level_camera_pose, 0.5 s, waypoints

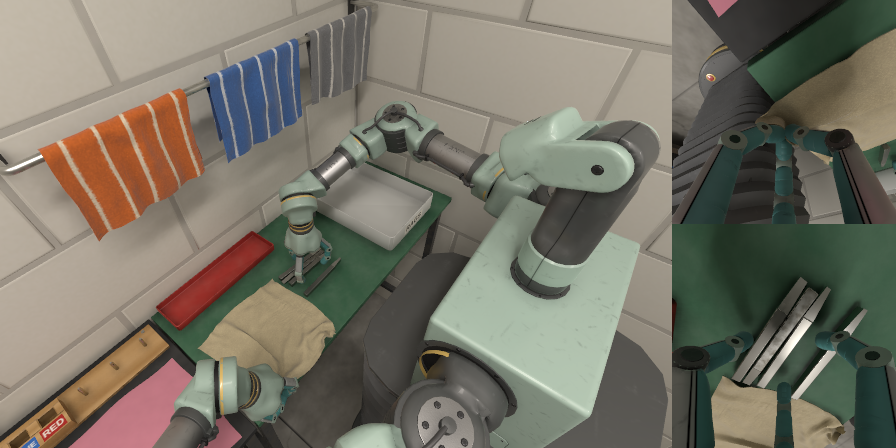R -101 776 602, 0 100 0, 75 0 -66, 76, tips 0 -46 147, 40 23 146, -40 23 147. L -131 776 266, 27 93 26, -77 4 64, 0, tips 0 9 144, 5 -3 142, -5 -3 141. Base. Camera 1625, -2 72 70, 100 3 0
R475694400500600500575500434076t500500500i500500500m500500500 L467694316527593526423504564000t500500500i500500500m500500500 B500500500

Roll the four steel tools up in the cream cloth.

R475697400500600500574500432076 L467694316527593526423504564027t500477483i473515475m526515475
